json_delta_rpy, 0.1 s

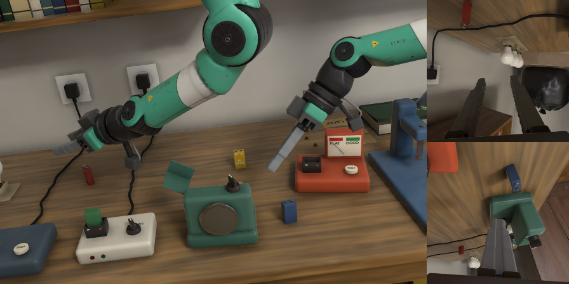R 54 68 104, -9 65 -75, -96 15 25, 0. L 178 480 160, 53 77 -35, -84 50 -18, 40. Base. Camera -668 203 522, 90 -3 -44, -9 -99 -12

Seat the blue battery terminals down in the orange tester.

{"right": {"position": {"x": -7.8, "y": -12.9, "z": -0.8}, "rotation": {"roll": -2.0, "pitch": -3.2, "yaw": 4.2}, "grip": 0.50}, "left": {"position": {"x": 17.7, "y": -11.2, "z": -0.3}, "rotation": {"roll": -2.1, "pitch": -3.3, "yaw": -4.4}}}
